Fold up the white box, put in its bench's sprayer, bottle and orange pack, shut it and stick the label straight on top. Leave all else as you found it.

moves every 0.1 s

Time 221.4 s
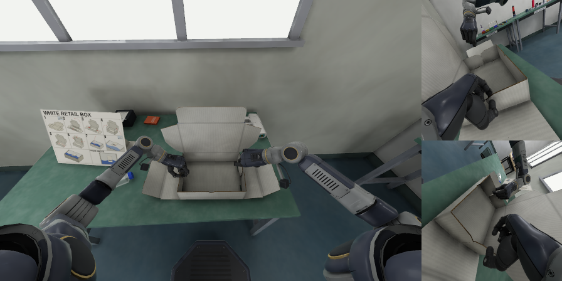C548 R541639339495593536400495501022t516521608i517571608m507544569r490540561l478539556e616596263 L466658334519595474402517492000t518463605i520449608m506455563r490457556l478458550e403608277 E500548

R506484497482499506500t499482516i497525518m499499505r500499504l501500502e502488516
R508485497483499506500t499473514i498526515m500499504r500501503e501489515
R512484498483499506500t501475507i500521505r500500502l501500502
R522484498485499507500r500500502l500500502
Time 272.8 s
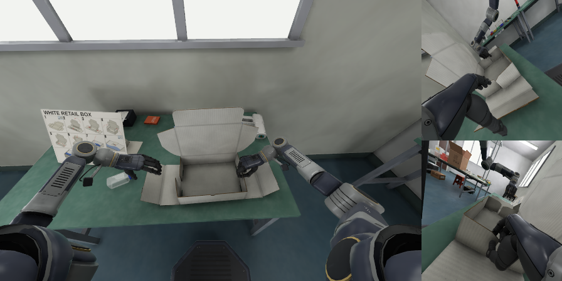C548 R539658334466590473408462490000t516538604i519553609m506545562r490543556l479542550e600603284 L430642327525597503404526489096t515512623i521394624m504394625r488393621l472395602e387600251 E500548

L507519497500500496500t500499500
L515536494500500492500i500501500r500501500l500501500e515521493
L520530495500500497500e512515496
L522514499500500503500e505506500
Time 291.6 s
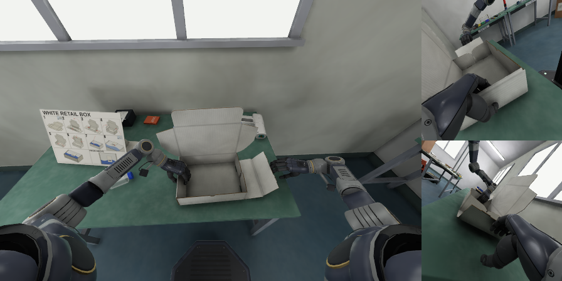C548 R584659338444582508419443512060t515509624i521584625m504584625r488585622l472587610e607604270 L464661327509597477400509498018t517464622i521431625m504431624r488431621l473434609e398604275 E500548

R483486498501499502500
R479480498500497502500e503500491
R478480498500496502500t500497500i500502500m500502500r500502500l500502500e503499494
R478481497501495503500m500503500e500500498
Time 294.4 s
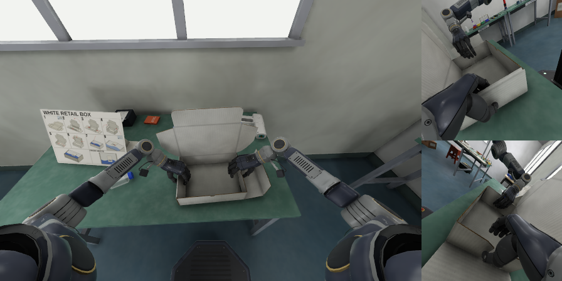C548 R535654334480598494402479494049t515515624i521578625m504579625r488580622l473582609e607602275 L464661327509597477400509498016t516464621i521432625m503432624r488432621l472434609e398604275 E500548

R501506500497500497500t500502500e499495508
R502505500497500499500i500499500e497498507
R503505500497499499500t500503500i500497500m500497500r500497500l500498500
R502505500497499499500t500504500i500495500m500495500r500495500l500496500
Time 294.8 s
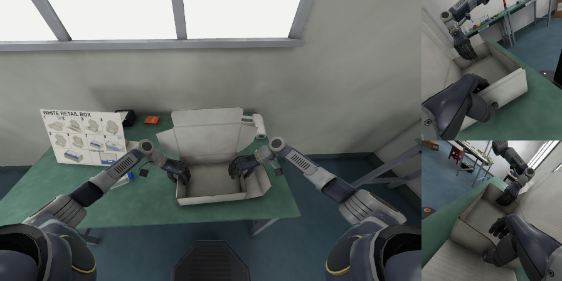C548 R536657334483598489402482494043t515518624i521576625m504576625r488576622l473579609e606600278 L464661327509597477400509498016t516464621i521432625m503432624r488432621l472434609e398604275 E500548

R502505501497499499500t500504500m500495500r500495500l500496500
R503504501497500499500t500504500i500496500l500496500
R503504500497500499500t500506499r500495500l500494500
R504505500496499500500t500501500m500497500r500498500l500498500
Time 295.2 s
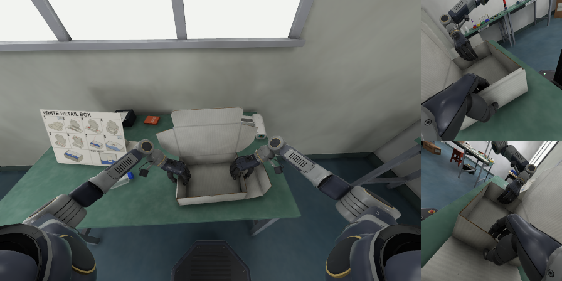C548 R537659334484597484402483495033t515523624i521570625m504571625r488570622l473573609e605600280 L464661327509597477400509498016t516464621i521432625m503432624r488432621l472434609e398604275 E500548

R505505501494499502500t500503500i500496500m500495500r500495500l500495500
R505506499494499501500t500503501i500496500m500495500r500495500l500495500
R504506496495499498500i500496500m500495500r500495500
R502504496498497496500t500504500i500495500m500495500r500495500l500495500
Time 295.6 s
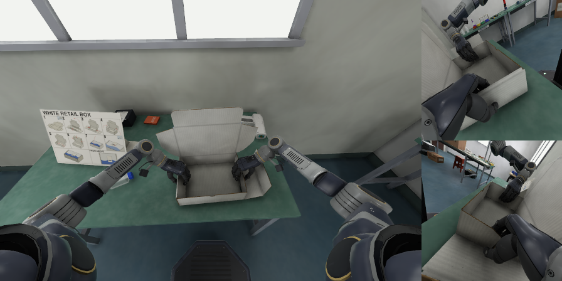C548 R539662333484596476402482495024t515527625i521566625m504565625r488564622l472567609e602600283 L464661327509597476400509498016t516464621i521432625m503432624r488432621l472434609e398604275 E500548

R501501498500494495500t500505500m500495500r500495500l500495500
R500500499501493494500t500505500i500495500m500495500r500495500l500495500
R499499500501494494500t500505500i500495500m500495500r500495500l500494500
R499499499500496497500t500505500i500495500m500495500r500495500l500494500
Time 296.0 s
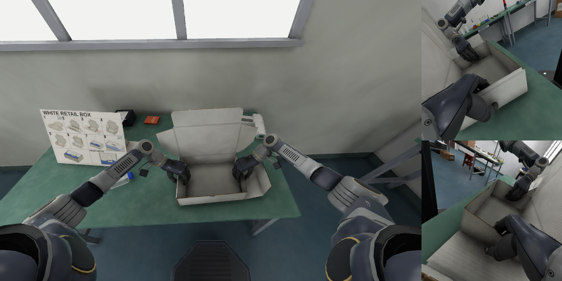C548 R540662333494597475401491486013t515532625i521560625m504559626r488558622l472561609e601598287 L464661327509597476400509498016t516464621i521432625m503432624r488432621l472434609e398604275 E500548

Rt500505500i500495500m500495500r500495500l500494500
Rt500505500i500495500m500495500r500495500l500494500
Rt500506500i500495500m500495500r500496500
Rt500506500i500495500r500499499
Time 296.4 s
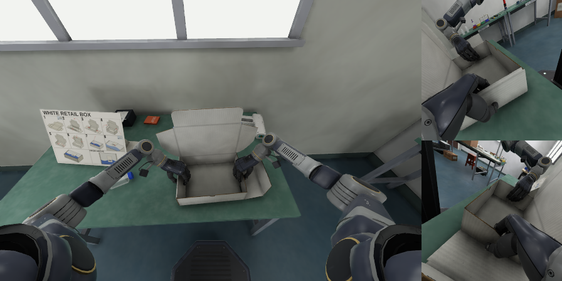C548 R540662333495597475402491484001t515538625i521555626m504553626r487554622l472554610e601597288 L464661327509597477400509498016t516464621i521432625m503432624r488432621l472434609e398604275 E500548

Rt500507498i500496499m500498499r500497499
Rt502520491i500490495m500495497r501496498l501498499 Lt498480492r500503499l500501500
Rt504531484i499484492m500492495r501495498l501497499
Rt504533482i498481491m501491495r501494498
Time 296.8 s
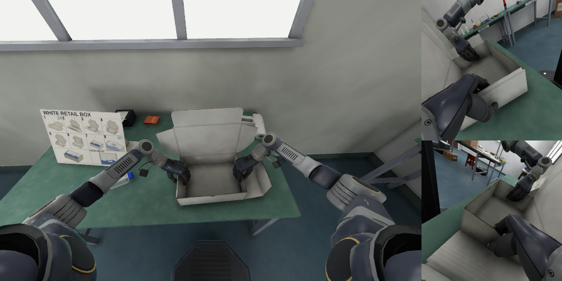C548 R540662333495597475402491484000t516541624i521554625m504552625r488553622l472552609e601598288 L464661327509597476400509498016t516464621i521432625m503432624r488433621l472434609e398604275 E500548

Ri498480491m501489494r500495498
Ri497480490
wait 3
Rt501518492i498488495m501494497r501498499
Rt500502500i500499500m500499500r500499500l500499500
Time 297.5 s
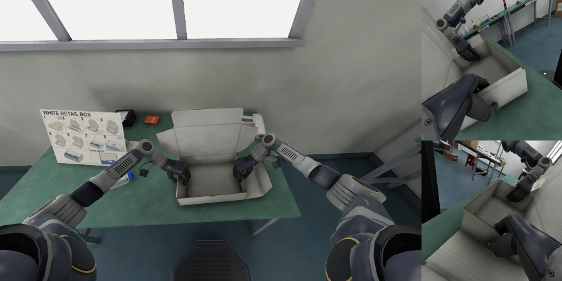C548 R539662333495597475402491484000t516541624i522554626m504552625r487551621l472551609e601598288 L464661327509597476400509498016t516463621i521432625m503432624r488433621l472435609e398604275 E500548

Rt500499500i500501500m500501500r500501500l500502500
Rt500498500i501503500m500503500r500503500l500502500
Rt500497499i500504499m500504499r500504500l500503500
Rt500494500i500507500m500508500r500506500l499511500
